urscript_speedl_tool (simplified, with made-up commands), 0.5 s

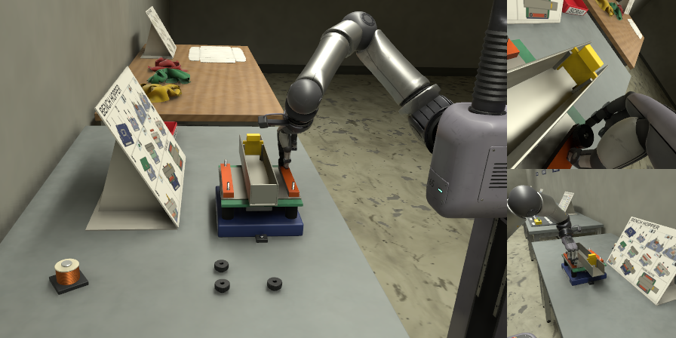R 87 414 1066, 0 100 0, -14 0 99, 20, tips 12 17 104, 13 62 105, 5 37 62, -8 33 55. Base. Camera 522, 1 38 92, 100 -4 0

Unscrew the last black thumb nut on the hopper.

speedl(in_tool([-0.004, 0.003, -0.001, 0.00, 0.00, -0.83]), a=5)
rq_move(255)
set_thumb([0.005, 0.047, -0.015])
set_index([0.007, -0.048, -0.017])
set_middle([0.001, -0.001, -0.003])
set_ring([0.000, 0.000, -0.002])
set_base([0.000, 0.000, 0.000])
